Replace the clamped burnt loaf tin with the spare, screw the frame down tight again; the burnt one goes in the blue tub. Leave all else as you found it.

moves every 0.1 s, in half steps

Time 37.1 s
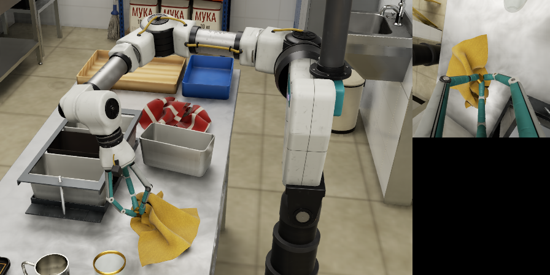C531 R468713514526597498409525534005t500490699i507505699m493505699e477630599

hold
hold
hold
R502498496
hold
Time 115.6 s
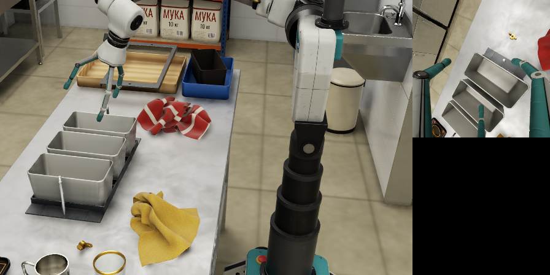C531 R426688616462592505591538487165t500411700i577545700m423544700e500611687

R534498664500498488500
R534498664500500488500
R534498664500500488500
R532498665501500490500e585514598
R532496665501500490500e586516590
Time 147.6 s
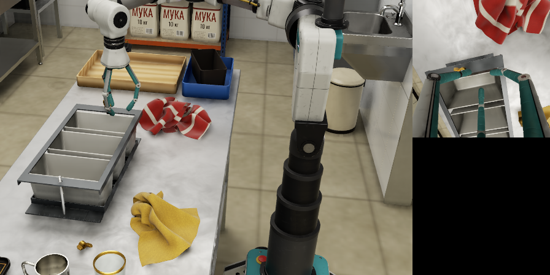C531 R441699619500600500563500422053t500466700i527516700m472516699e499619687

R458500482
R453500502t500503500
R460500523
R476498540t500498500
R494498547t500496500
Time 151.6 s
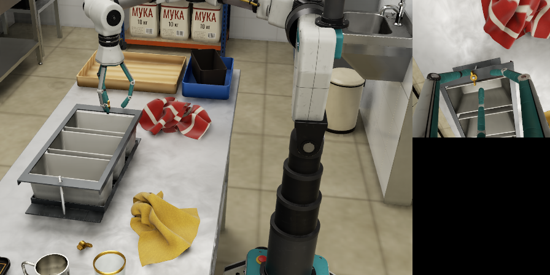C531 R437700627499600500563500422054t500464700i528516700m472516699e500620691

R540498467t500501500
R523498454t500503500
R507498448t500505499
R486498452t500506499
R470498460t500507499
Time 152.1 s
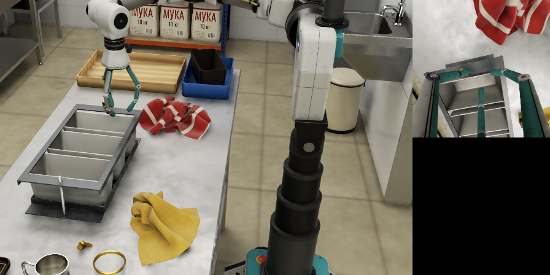C531 R441700620500600500563500422054t500464700i528516700m472516699e499620687

R457498478t500506499
R453498494t500505499
R457498518t500501500
R471498536t500498501
R489498545t500496501
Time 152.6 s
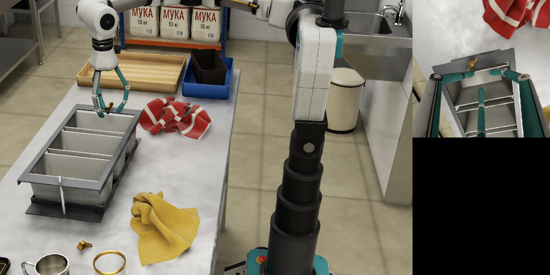C531 R433700619500600500563500422047t500474698i528516700m472516699e497621682

R507498548t500494501
R527500542t500493501
R540500529t500493501
R549500509
R548498493
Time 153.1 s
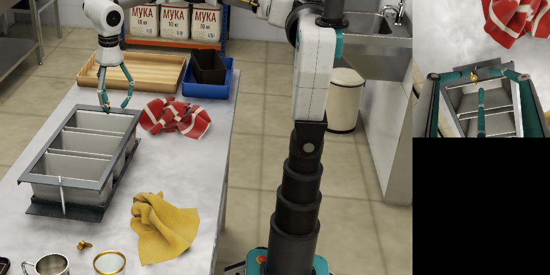C531 R437700627500600500563500422054t500464700i528516700m472516699e500621691

R535498487
Rt500502500
R510496493t500504500
hold
Rt500505499
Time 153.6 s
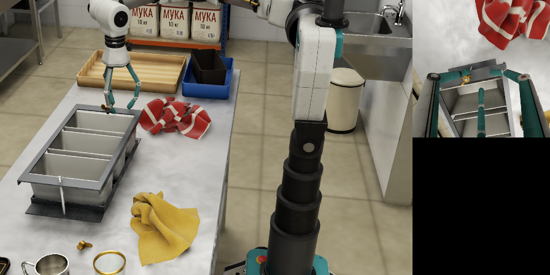C531 R441700626500600500563500422054t500464700i528516700m472516699e501621692

Rt500505499
R502494496i497498499m502498500
R502488496t500508498i491495497m508495498
R502478496t500513497i485492496m514492496
R502468496t500514497i485491496m515491496
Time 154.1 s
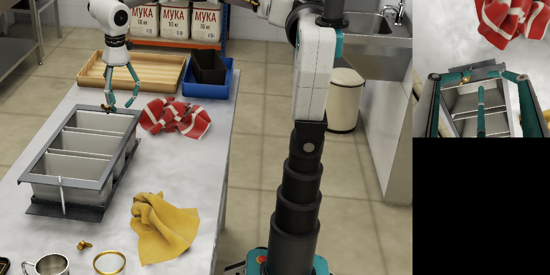C531 R441699626500600500563500422036t500472698i519511697m480511697e501620692

R502458496t500498501i508505502m494504502
R501448497
R502444499i512507503
R502442499
R502454499
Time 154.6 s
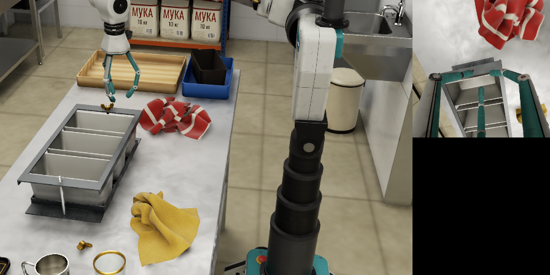C531 R441689626500600500563500422047t500470699i526515699m474515699e502616692

hold
R502486496
hold
hold
hold
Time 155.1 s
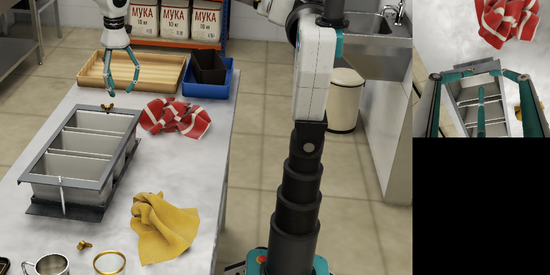C531 R441686626500600500563500422047t500470699i526515699m474515699e502614691

R502498499
B501506500
B502516500
B503529500
B504540500
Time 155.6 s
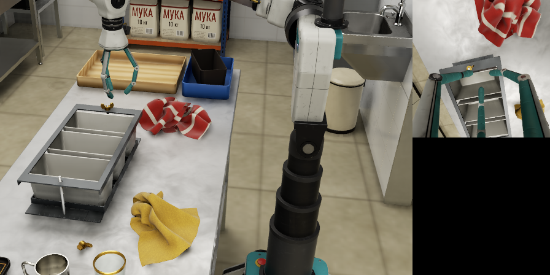C531 R440686621500600499563499422047t500470699i526515699m474515699e500614684

B505549499
B505555499
B506559500
B507562500
B507563500
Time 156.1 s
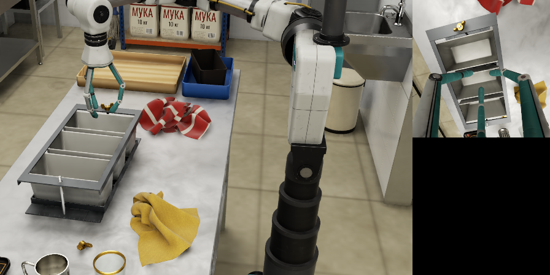C531 R433686589500600500563500422047t500470699i526515699m474515699e493614654

R502498503 B506562500
B506559499
B506553499
B505546500
B504537500
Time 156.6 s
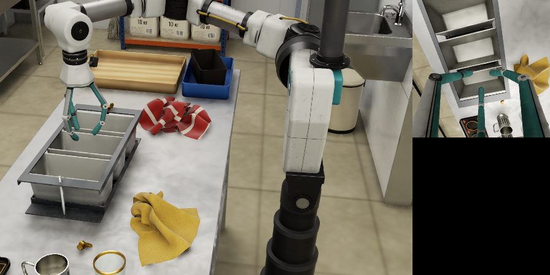C531 R427686558500600500563500422047t500470699i526515699m474515699e488614625

B503527500
B501515500
hold
hold
hold
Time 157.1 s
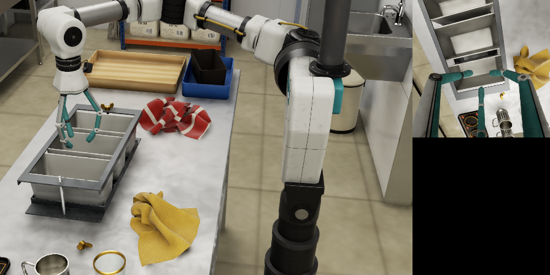C531 R425686552500600500563500422047t500470699i526515699m474515699e486614619

hold
hold
hold
R506498465500504500500 B500500500
R512500437500508500500
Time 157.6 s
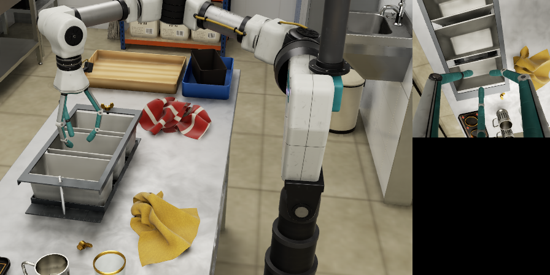C531 R425686551500600500562500422047t500470699i526515699m474515699e486614617

R521502400500512500500
R527504373500516500500
R532506351500518500500
R535508340500520500500
R534512335500520500500
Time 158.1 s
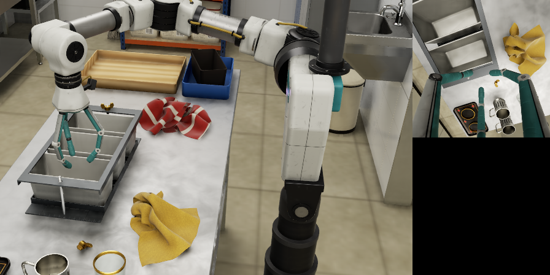C531 R430687527500600500554500416047t500470699i526515699m474515699e479614601

R533524341500522500500
R530560362500524500500
R525598391500524500500
R517626427500522500500
R511632455498520501500
